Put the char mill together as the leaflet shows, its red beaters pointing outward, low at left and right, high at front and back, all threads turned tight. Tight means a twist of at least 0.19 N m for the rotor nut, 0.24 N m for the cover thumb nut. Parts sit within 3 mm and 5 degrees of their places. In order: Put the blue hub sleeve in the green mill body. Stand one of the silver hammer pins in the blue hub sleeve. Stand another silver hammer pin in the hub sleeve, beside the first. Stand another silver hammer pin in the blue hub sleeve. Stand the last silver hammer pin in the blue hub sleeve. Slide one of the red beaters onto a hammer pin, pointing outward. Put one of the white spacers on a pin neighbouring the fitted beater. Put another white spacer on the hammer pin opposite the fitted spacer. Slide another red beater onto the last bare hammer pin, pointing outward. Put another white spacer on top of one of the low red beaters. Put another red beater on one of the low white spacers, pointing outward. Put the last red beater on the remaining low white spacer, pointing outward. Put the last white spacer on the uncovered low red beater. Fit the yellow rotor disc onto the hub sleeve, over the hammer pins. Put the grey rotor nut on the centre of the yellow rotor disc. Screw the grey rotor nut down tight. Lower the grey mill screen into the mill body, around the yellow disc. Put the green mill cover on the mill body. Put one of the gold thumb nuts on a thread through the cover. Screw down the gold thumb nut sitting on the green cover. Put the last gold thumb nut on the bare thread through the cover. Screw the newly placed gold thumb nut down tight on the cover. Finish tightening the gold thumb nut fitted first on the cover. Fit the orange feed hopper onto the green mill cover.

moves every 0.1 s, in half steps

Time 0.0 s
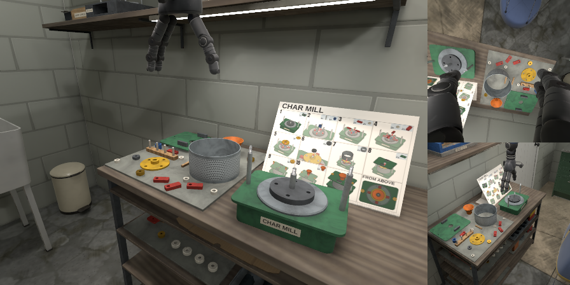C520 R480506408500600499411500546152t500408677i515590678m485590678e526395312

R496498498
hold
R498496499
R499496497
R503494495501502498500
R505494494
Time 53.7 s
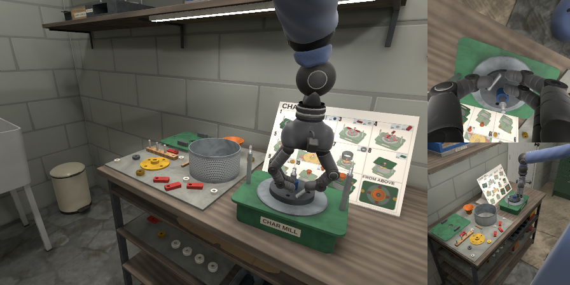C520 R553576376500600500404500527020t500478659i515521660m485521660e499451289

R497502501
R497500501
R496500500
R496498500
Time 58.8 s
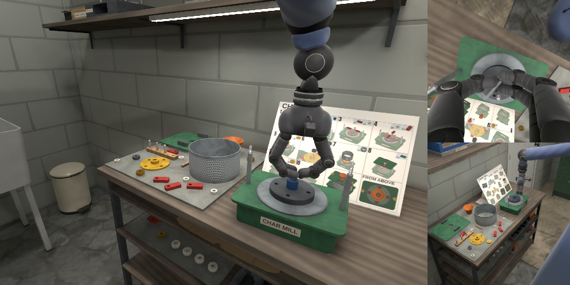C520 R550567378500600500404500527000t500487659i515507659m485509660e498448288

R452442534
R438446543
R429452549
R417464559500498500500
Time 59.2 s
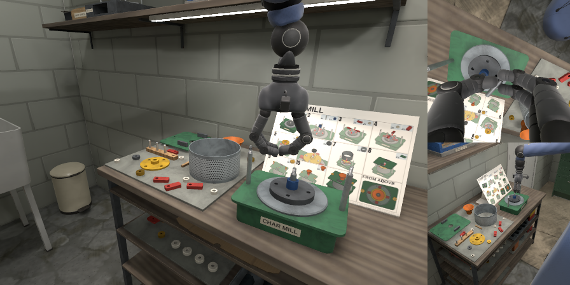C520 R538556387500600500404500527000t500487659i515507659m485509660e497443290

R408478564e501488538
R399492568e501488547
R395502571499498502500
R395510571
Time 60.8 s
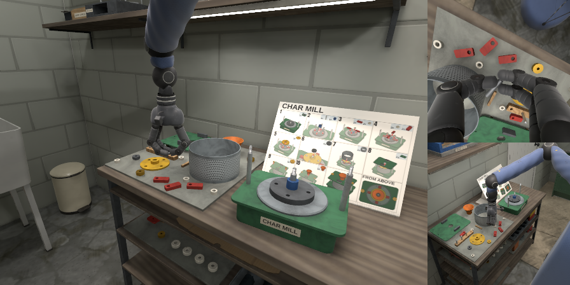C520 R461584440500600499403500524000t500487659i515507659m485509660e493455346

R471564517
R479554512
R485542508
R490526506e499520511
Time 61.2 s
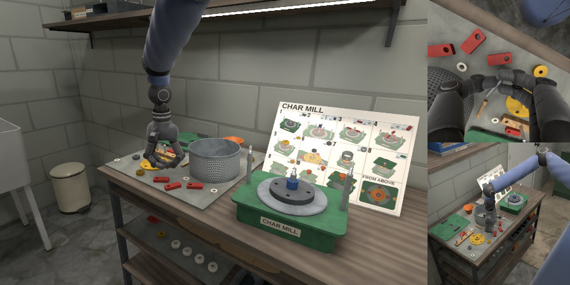C520 R457596443500600499403500524000t500487659i515507659m485509660e493464352

R492514503e499512506
R495506502e498504504
R496502498e501506498
hold
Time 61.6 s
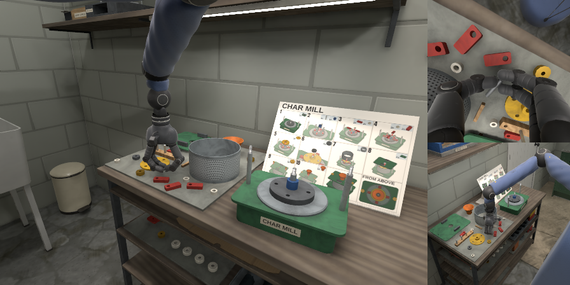C520 R456599443500600500403500524000t500487659i515507659m485509660e492465353

hold
hold
hold
hold
R497506501
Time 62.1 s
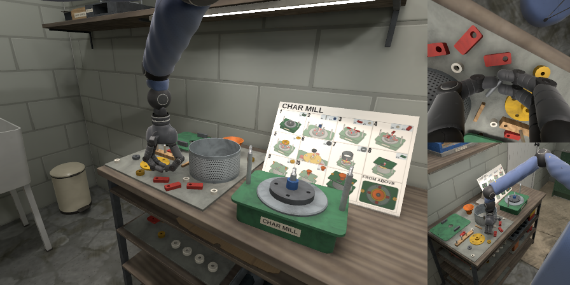C520 R456599443500600500403500524000t500487659i515507659m485509660e492465353

R499516502501500498500
R499520502
R497518501
R496514498
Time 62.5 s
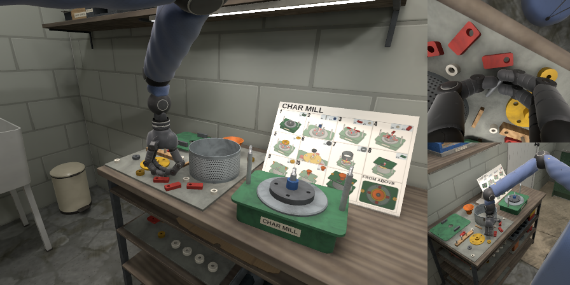C520 R456604443500600500403500524000t500487659i515507659m485509660e492468354

R498510499
R497504501
hold
hold
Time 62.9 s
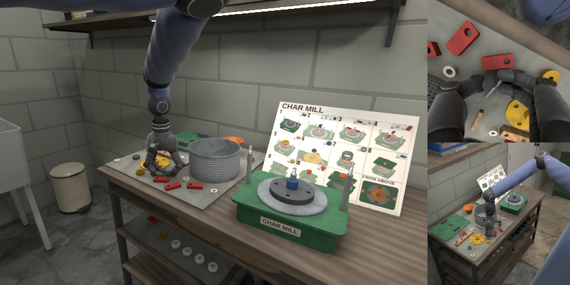C520 R456605443500600500403500524000t500487658i515507659m485509660e492469354

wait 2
Rt500499500m500499500
Rt500498500i500502500m500502500
Rt500497500i500503500m500503500
Rt500496500i500505500m500505500
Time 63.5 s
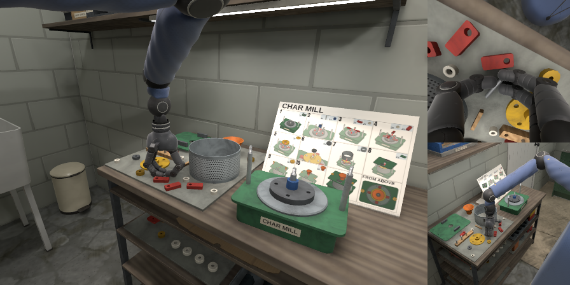C520 R456605443500600500403500524001t500485658i515508659m485510660e492469354

Rt500492500i500510500m500510500
Rt500490500i500511500m500512500
Rt500491501i500508501m500511500
Rt500493501m500504500
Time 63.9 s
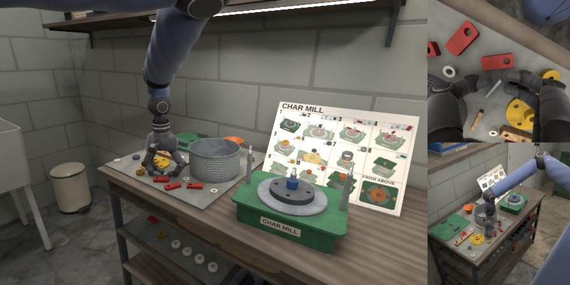C520 R456605443500600500403500524022t500476658i515519659m485521660e492469354

Ri500502501m500499501
hold
Rt500499500m500498500
R498496499t500503500i500499500
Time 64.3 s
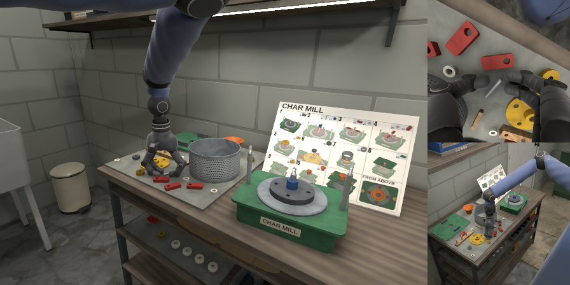C520 R456605443500600500403500524026t500472659i515520660m485521660e492469354

R498494499t500505499
R499490502500504500500t500505499
R499488502500508500500
R501486503500514500500t500501501i500501500
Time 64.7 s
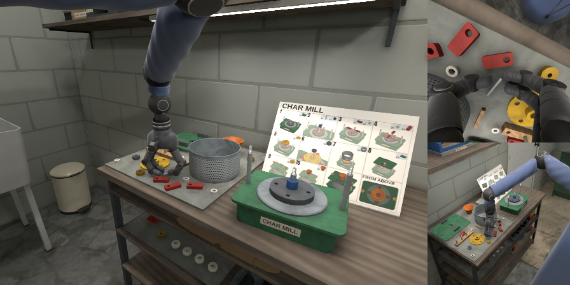C520 R456603443500600500404500528020t500477658i515519660m485521660e493469354

R502486505500522500500t500501501
R504486506500530500500e500498500
R505484507500536500500i500501500e500500500
R506484510500542500500
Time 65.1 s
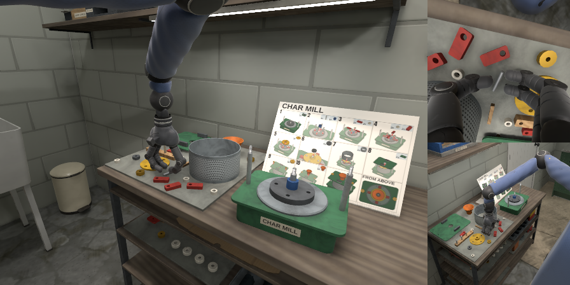C520 R458600445500600500414500551020t500478659i515520660m485521660e493468353

R508488511500550500500
R510490512500554500500
R512490513500556500500
R512492513500556500500e497514505
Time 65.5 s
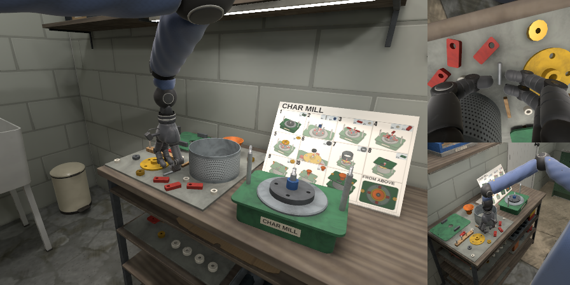C520 R461598448500600500442500581020t500478659i515520660m485521660e493472353

R509496509500552500500e497512505
R506496510500544500500
R506494510500538500500
R504500506500532500500
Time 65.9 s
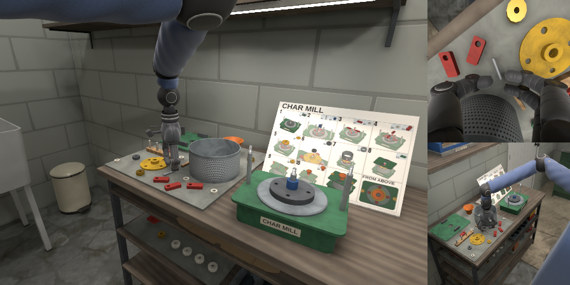C520 R463598450500600500471500596020t500478659i515520660m485521660e493474353

R504498504501524498500e497498505
R503498504501516498500e495486511
R498498504500510500500e495480511
Re496488509
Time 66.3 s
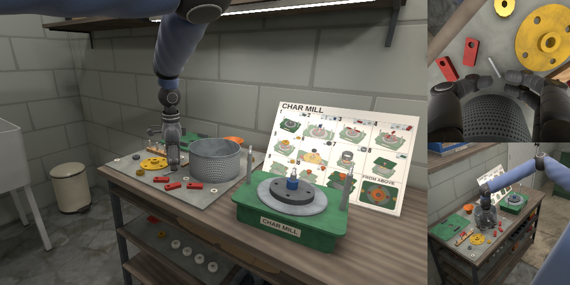C520 R463599450500600500482500598020t500478659i515520660m485521660e492471355

hold
hold
hold
hold
hold
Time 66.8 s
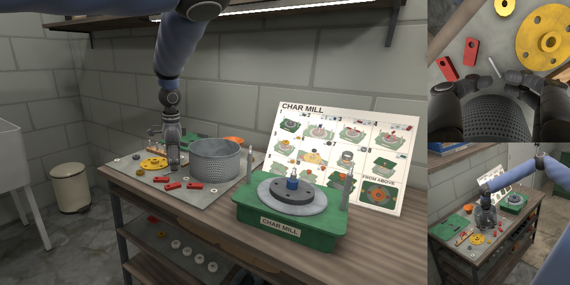C520 R463599450500600500482500598020t500478659i515520660m485521660e492470355

hold
hold
R499504497500506500500
R500512496500512500500
R499520497
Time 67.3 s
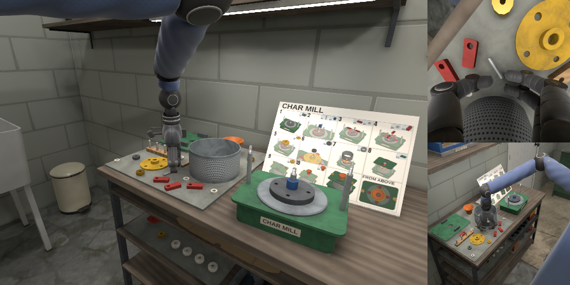C520 R464601450500600500487500599020t500478659i515520660m485521660e492472355

R498522499501504498500
R497520501
R497514501
R497506501
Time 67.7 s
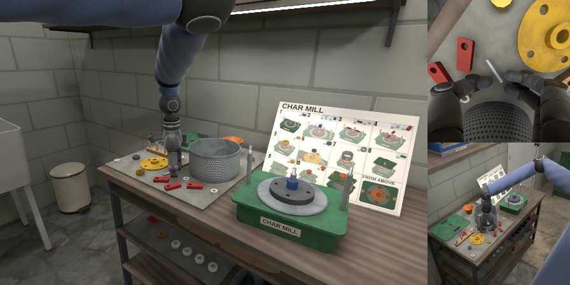C520 R464605450500600500488500599020t500478658i515520660m485521660e492475355

hold
hold
Rt500504500i500495500m500495500
hold
Rt500504500m500495500
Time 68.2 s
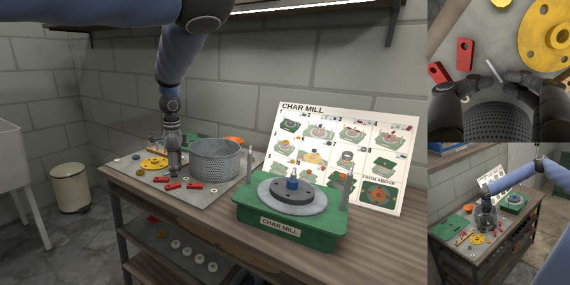C520 R464605450501600500488500599014t500481658i515517660m485517660e492475355

R496500498t500503500i500496500m500495500
Rt500503501i500496501
Rt500503501i500496501m500495501
Rt500503501i500496501m500496501
